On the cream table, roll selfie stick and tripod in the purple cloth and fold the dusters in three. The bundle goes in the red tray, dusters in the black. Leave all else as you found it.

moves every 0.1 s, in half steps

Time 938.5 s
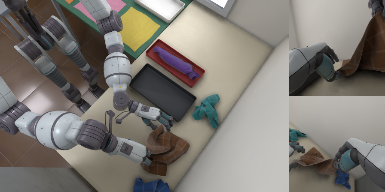C570 R493714264525596488587472459000t522551651i530570654m506567652e353713304 L519751299558567452424565499041t522473653i530412654m506411654e449723438

L496504499i500505500m500505500
L496504499t500497500m500505500
L494504500t500495500i500504500m500505500
Li500503500m500504500
L496502499t500496500i500504500m500504500
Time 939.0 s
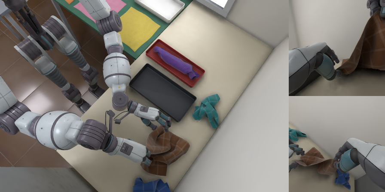C570 R493714264525596488587472459000t522551651i530570654m506567652e353713304 L518752299558567453424565499029t522467653i530418655m506418655e448723438

L496504499t499496500i500503500m500503500
L496506499t500497499i500503499m500501499
L496504499t500491498i500506498m500503499
L496502499t500498500i500503500m500503500
L494504500t500498501i500502501m500504501
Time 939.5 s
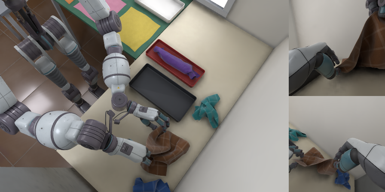C570 R493714264525596488587472459000t522551651i530570654m506567652e353713304 L517752298558567453424565499016t522460652i530425654m506423654e447723437

Lt500499501i500501501m500504501
L496504501t500497500i500504500m500505500
L496504499t500495500i500505500m500505500
Li500505500m500506500
L496502499t500496500i500505500m500505500
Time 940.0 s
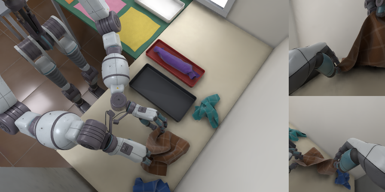C570 R493714264525596488587472459000t522551651i530570654m506567652e353713304 L516754298558567452424565499006t522456653i530429655m506430655e447724437

L498502501t500496500i500505500m500506500
Lt500496500i500505500m500506500
L500502500t500496500i500506500m500506500
Lt499495500i500506499
Lt500494500
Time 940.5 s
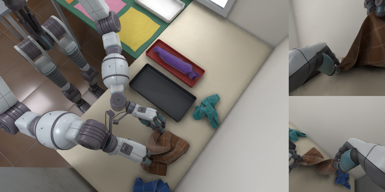C570 R493714264525596488587472459000t522551651i530570654m506567652e353713304 L516754299558567452424565499000t522453654i530435656m506438655e446724438

Lt500495499m500502499
Lt501488496i500511497m501504498
Lt502481493i499516495m501507497
Lt502477491i499517493m501507496
hold
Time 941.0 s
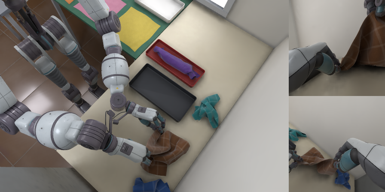C570 R493714264525596488587472459000t522551651i530570654m506567652e353713304 L516754299558567452424565499000t522452654i531436655m506440655e446724438

hold
Lt501478492
hold
L500498500
R498498501 L499492503503502501500
R496496501 L501484508504504501500
R492494503 L503474514507506502500
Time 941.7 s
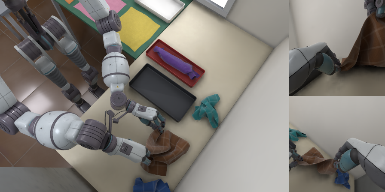C570 R493713264525596488587472459000t522551651i530570654m506567652e353713304 L516752299557568453424565501000t523452654i532436655m506440654e447724439

R491492503499500498500 L504466518509508501500e526492531
R491490503 L507462519511510500500
R491492503499500498500 L507462521511510502500
R491492503 L505462520511510502500
R491492503 L505460520511510502500
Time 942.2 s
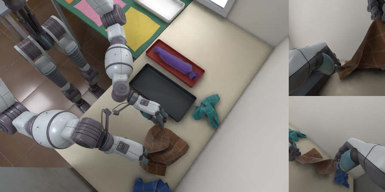C570 R490711265526596488586471459000t522551651i530570654m506567652e350714304 L517743304552573455423563514000t523452654i532436655m506440654e453721447

R491490503499500498500 L505460520511510500500
R491490503 L507460519511510500500e539480531
R491492503 L505462520511512502500
R492490503499500498500 L505460520513510502500
R493488505 L501460521511508502500
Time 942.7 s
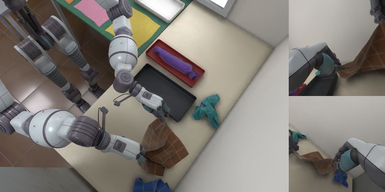C570 R488709266528595487586470459000t522551651i530570654m506567652e348714304 L518734309548577458424560525000t523452654i532436655m506440654e462717454

R494484506499498498500 L499456522509508501500
R494476508499496498500 L496450525507506502500
R496474512499496496500 L492448526507502502500e526482520
R498470513499496496500 L488446527507502502500e524482519
R499472515499496496500 L488446527506502500500e523482517
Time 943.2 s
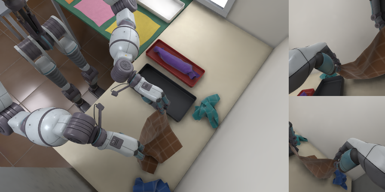C570 R487703269531594487586467462000t522551651i530570654m506567652e347714303 L515720316545581462425557533000t522452654i532436655m506440654e468712460

R500470513499494498500 L491446529506502500500e521484516
R498472513499494498500 L490448527507502502500e520484514
R498470513499494498500 L490446527e519484512
R498470513499496496500 L488444527504500501500e521484512
R498474513499496496500 L487448528507502502500
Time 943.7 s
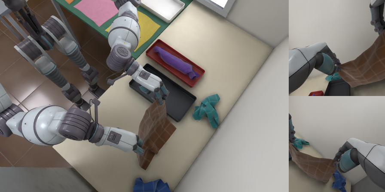C570 R487695272533593487587464466000t522551651i530570654m506567652e348712301 L513707323544583465425555536000t522452654i532436655m506440654e473708464

R498472513499494496500 L488446527507502502500
R503470514499492498500 L491448529505500502500
R506472517499492498500 L489454529503496501500
R512474521499490498500 L488458532499494503500
R515472524499490498500 L487460534497490503500e502496506
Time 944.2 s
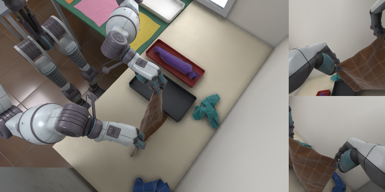C570 R488688277536592489588462473000t522551651i530570654m506567652e349711299 L510695331543584467423553536000t522452654i532436655m506440654e476706466

R519470525499488498500 L487462536497490503500
R520472527501488497500 L487464534497490503500
R519474525501488497500 L487466534497490503500
R518472526501486497500 L487464534497488503500
R517470524499486498500 L487462534497488503500
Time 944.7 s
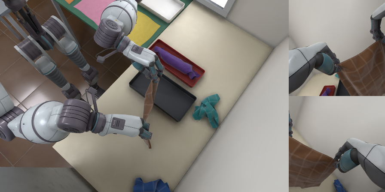C570 R493681284539592493590460483000t522551651i530570654m506567652e354708296 L506685340544584468419552527000t522452654i532436655m506440654e475706467

R519470523499488498500 L487462534497490503500
R519472525500488500500 L487464534497490503500e502500495
R519472525502488499500 L487464534497490503500e506498492
R516476522501490497500 L489470529497490503500
R512482515499492498500 L492476520
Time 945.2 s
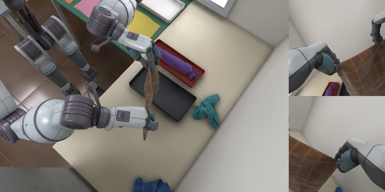C570 R497675289540591496591460491000t522551651i530570654m506567652e360705293 L503678348544584469416551519000t522452654i532436655m506440654e475707466

R505490509 L495488510501496502500
hold
hold
hold
hold
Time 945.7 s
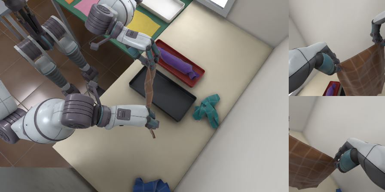C570 R498674290541591496591459493000t522551651i530570654m506567652e361704293 L503676349544585470415550518000t522452654i532436655m506440654e475707465

hold
hold
L502498499
hold
hold
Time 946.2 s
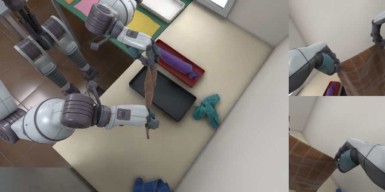C570 R498674290541591496591459492000t522551651i530570654m506567652e361704293 L503676349544585470415550518000t522452654i532436655m506440654e476707465

hold
hold
hold
hold
hold
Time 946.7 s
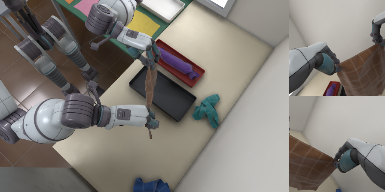C570 R498674290541591496591459492000t522551651i530570654m506567652e361704293 L503676349544585470415550518000t522452654i532436655m506440654e476707465

hold
hold
hold
hold
hold
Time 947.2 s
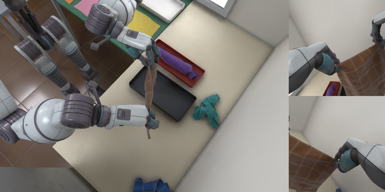C570 R498674290541591496591459492000t522551651i530570654m506567652e361704293 L503676349544585470415550518000t522452654i532436655m506440654e476707465

hold
hold
hold
hold
hold
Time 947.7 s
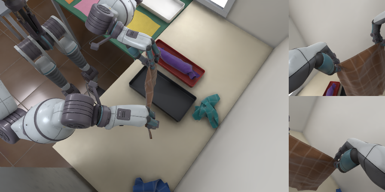C570 R498674290541591496591459492000t522551651i530570654m506567652e361704293 L503676349544585470415550518000t522452654i532436655m506440654e476707465

hold
hold
hold
hold
hold
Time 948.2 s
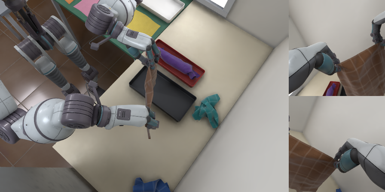C570 R498674290541591496591459492000t522551651i530570654m506567652e361704293 L503676349544585470415550518000t522452654i532436655m506440654e476707465

hold
hold
hold
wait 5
R508500506500496500500 L499500504499498498500
R519500512500492500500 L497500510499494496500
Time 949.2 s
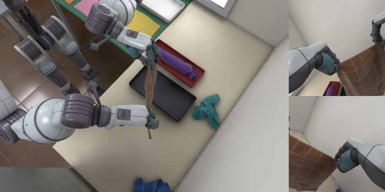C570 R498674290541591496591459493000t522551651i530570654m506567652e362704293 L503676349544585470415550517000t522452654i532436655m506440654e476707465

R531500521500486500500 L498502518497490492500
R539500527500484500500 L497502522497488492500
R544500529500482500500 L498504524497486492500
R544500529502482499500 L497502522497486491500
R544500529502482499500 L497502522499486490500
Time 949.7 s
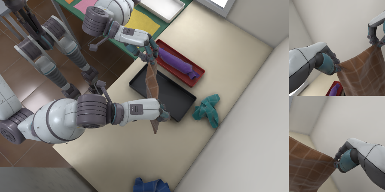C570 R507674296540591501591460504000t522551651i530570654m506567652e370701292 L502676354552581472417555508000t522452654i532436655m506440654e472709467

R542502530500482500500 L498502524499486490500e474516505
R544500529499482498500 L498502524499486492500e465522502
R543502531501482497500 L498504524497486492500e459524504
R542500530502482499500 L495502523499486490500e461524503
R542500530500482500500 L497504522499486490500e461524503
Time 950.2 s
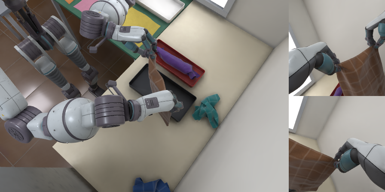C570 R519674305540591509589459520000t522551651i530570654m506567652e379697293 L502676361562576478422563497000t522452654i532436655m506440654e464713468

R542500530500484500500 L498502520497488492500e463522503
R540500530500484500500 L500502519498490494500e465520502
R537502533500486500500 L500502519497492497500e464520500
R536502536499488498500 L502504516497492499500e464518500
R534502535501488497500e528482501 L503502514497492499500e465518497
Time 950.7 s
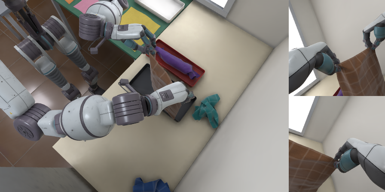C570 R529675314538592514586460532000t522551651i530570654m506567652e389693295 L502677366566573482425565489000t522452654i532436655m506440654e455719469

R534496535502488499500e524468485 L503498514497494499500e464516496
R533504533500488500500e524470485 L503504514498494501500e463516498
R534502535500490500500e526470489 L503502514497494499500e463516496
R534500535500490500500e524464485 L505500513497492499500e464514494
R534500535500488500500e524458479 L503502514496494499500e464514496
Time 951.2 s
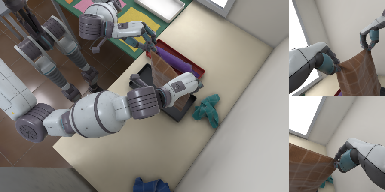C570 R536674322537591517582459539000t522551651i530570654m506567652e396685292 L503677369568572484426566484000t522452654i532436655m506440654e446723468

R533502533502488499500e526458482 L503502514496494499500e474510499
R533502533502488499500e530470496 L503504514497494499500
R535500534501488497500 L503500514497492499500
R534502537499488498500 L503502514498492501500
R534504537500488500500 L503502514498494501500e482506498
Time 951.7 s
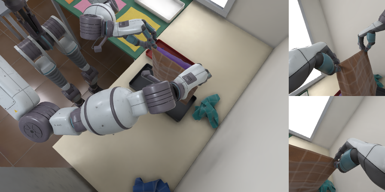C570 R546675332535591522577459549000t522551651i530570654m506567652e404678292 L504677373569571486428565477000t522452654i532436655m506440654e442724468

R534500535500490500500 L503502514496494501500e471510497
R528504530500490500500 L503506514495494504500e462512494
R521512522498492501500 L504510511496496506500e461512491
R514516514498494501500 L505514509494498508500
R509520507499496503500 L507518508491498512500
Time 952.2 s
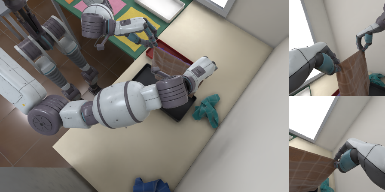C570 R552677339532592524573460555000t522551651i530570654m506567652e411675297 L505679376566574486426561472000t522452654i532436655m506440654e434727467

R506520506499498503500 L507520508490498514500
R506518506499498503500 L506520506492498513500
R506518504499498503500 L505516507493498511500
R503514503 L504512505494500508500
R501506502498498501500 L503506501498500505500
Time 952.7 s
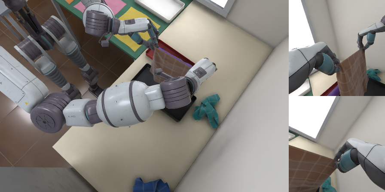C570 R553682340530593524573462557000t522551651i530569654m506567652e413675299 L506684377558579481421551467000t522452654i532436655m506440654e430728466

hold
R500500500
hold
hold
hold
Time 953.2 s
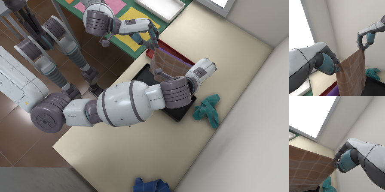C570 R553682340529593523573463558000t522551651i530569654m506567652e413675299 L506684377558579481420550467000t522452654i532436655m506440654e430728466

hold
hold
hold
hold
hold
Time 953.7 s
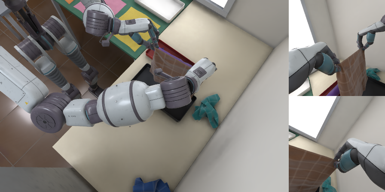C570 R553682340529593523573463558000t522551651i530569654m506567652e413675299 L506684377558579481420550467000t522452654i532436655m506440654e430728466

hold
hold
hold
hold
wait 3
R501502502 L499502504
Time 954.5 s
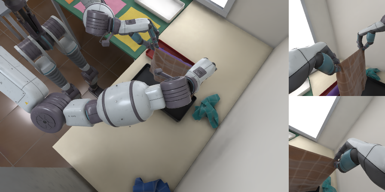C570 R553682340529593523573463558000t522551651i530569654m506567652e413675299 L506684377558579481420550467000t522452654i532436655m506440654e430728466

R501506504 L500506506
R503512508 L503512508
R503516509 L503514508
R500518506 L499516504
R496518499 L496518499
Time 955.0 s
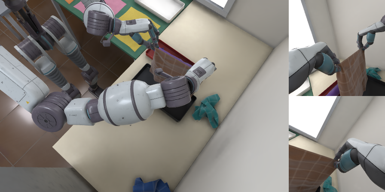C570 R554685342529593523573463558000t522551651i530569654m506567652e413676300 L506687379558579481420550467000t522452654i532436655m506440654e428728469

R490518491 L491518493499500503500e493502505
R488518485 L489518487
R488520483499500503500 L488520485499500503500
R488518485499498503500 L488520483499498503500
R486518486 L486520484
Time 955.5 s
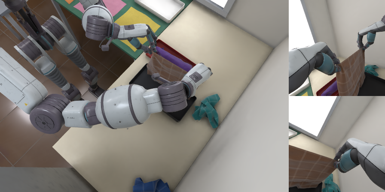C570 R551690339528593523573464558000t522551651i530569654m506567652e410679299 L504692376556580481419549466000t522452654i532436655m506440654e425728468

R486520486 L486518484499500503500
R486520484499500503500 L486520486499500503500
R488518485 L488518485
R488518483 L488520483499500503500
R488522483498498501500 L488520483497500503500e490502495
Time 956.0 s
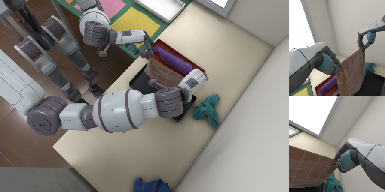C570 R548694335527594522573465559000t522551651i530569654m506567652e407681297 L501697372555581480419547465000t522452654i532436655m506440654e421729466

R488520483 L486520484
R488518485 L486518486
R486520486499500503500 L486520486499500503500
R486520484 L488518485
R486518484499498503500 L488518483499498503500
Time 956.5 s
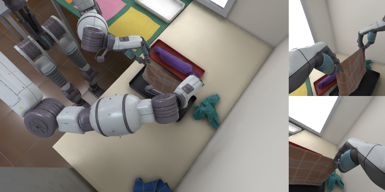C570 R544699331526594521573466560000t522551651i530569654m506567652e404682296 L497702368554582479418545464000t522452654i532436655m506440654e418730465

R486520484 L488520483499498503500
R488520485 L486520484499500503500
R488520485 L486518486499500503500e492502496
R486518486499500503500 L486520486499500503500
R486518484 L488520485499500503500
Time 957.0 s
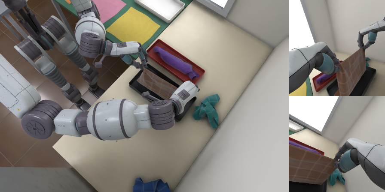C570 R541704327525595521573468561000t522551651i530569654m506567652e400684295 L494707364552583479418543463000t522452654i532436655m506440654e415731463

R488518483498498501500 L488520483499500503500
R488522483498498501500 L488518483
R489516487 L489516487499498503500
R493512492 L493512492
R497504497 L496506495
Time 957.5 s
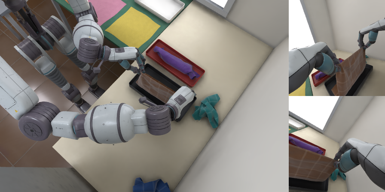C570 R538708323524595520572469562000t522551651i530569654m506567652e398685294 L491711361551583479417541462000t522452654i532436655m506440654e412731460

hold
R500500500
hold
hold
hold
hold
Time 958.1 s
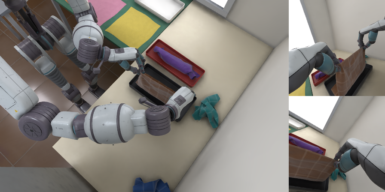C570 R538709323524595520572469562000t522551651i530569654m506567652e398686294 L491711360551583479417541462000t522452654i532436655m506440654e412731460

hold
R503504503 L504504505
R507508508499500503500 L505510509499500503500
R511516513 L511516513499498503500
R514520516 L514518514499498503500e503498516
R515524518498498501500 L514522516499498503500e504496518
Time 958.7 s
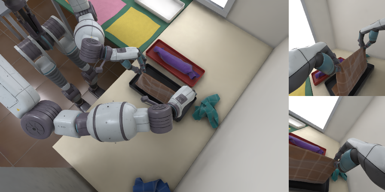C570 R540712325523595520573470562000t522551651i530569654m506567652e400686295 L493714362550584479417540461000t522452654i532436655m506440654e411731462

R515524518497498503500 L515522518499496504500e507496519
R515520518 L515522518499496504500e521494522
R513522519 L515522518499498504500e521494524
R512526517499500503500 L515526518499498504500e510498522
R514522516 L514522516499496504500e501498515
